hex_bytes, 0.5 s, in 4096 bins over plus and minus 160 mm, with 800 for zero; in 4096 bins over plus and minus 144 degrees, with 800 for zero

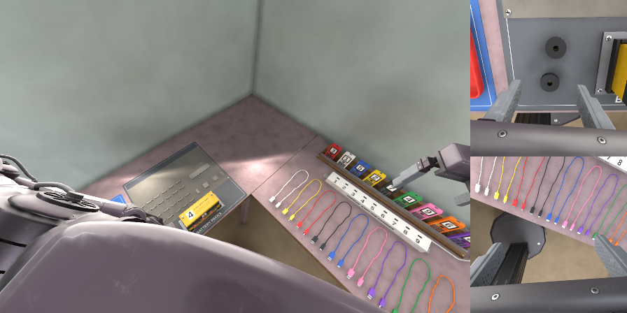R 430 352 157, 0 100 0, 94 0 -34, 110. L -263 769 117, 0 100 0, 81 0 59, 65. Base. Head 20 54. Camera 1608, 0 81 58, 100 0 0

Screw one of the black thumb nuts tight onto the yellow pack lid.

80080080080080080000081080D8C27FE8047FC789800800800800800
